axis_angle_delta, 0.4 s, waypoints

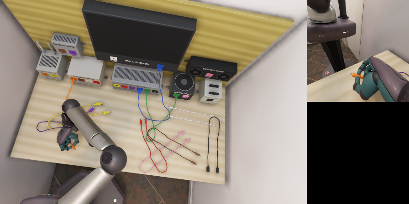R 383 42 63, -38 -38 -84, -68 73 -3, 0, tips 18 36 106, 19 56 108, 7 46 62, -10 43 56, -22 42 51. Base. Camera 310 -265 1158, 33 -6 -94, 12 -99 11

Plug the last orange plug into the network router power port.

position: 2.2 1.9 3.4; rotation: -0.12 -0.11 -0.99 20.9; thumb: 0.0 0.8 -0.4; index: 0.1 -0.8 -0.5; middle: 0.0 0.0 0.1; ring: 0.1 -0.1 0.0; little: 0.0 0.0 0.0
base: 0.0 -0.1 0.0
